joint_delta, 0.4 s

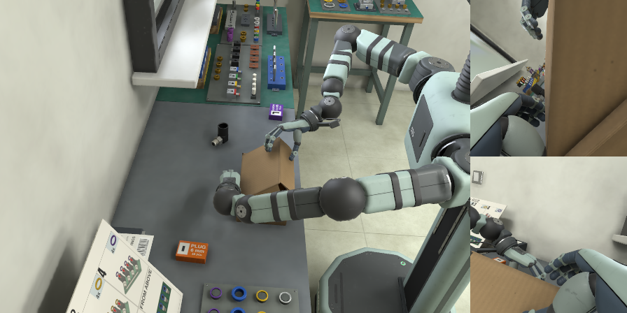R joints 95 43 68 129 2 46 -42, 480 15 146, 23 68 -70, 93 6 37, 57, tips 13 4 104, 18 74 105, 3 74 105, -11 74 102. L joints 94 26 42 58 -21 -50 -83, 598 95 43, 1 -37 -93, -14 92 -37, 65, tips 13 0 104, 18 -78 105, 3 -78 105, -11 -78 102. Torso joints 655. Base. Camera 488 959 936, 10 -75 -66, -99 -15 3

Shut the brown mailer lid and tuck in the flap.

R466492503464467480457485t498504501i500500500m500500500r500500500 L499500501498500499500501t500500500i500500500m500500500r500500500 B500500500
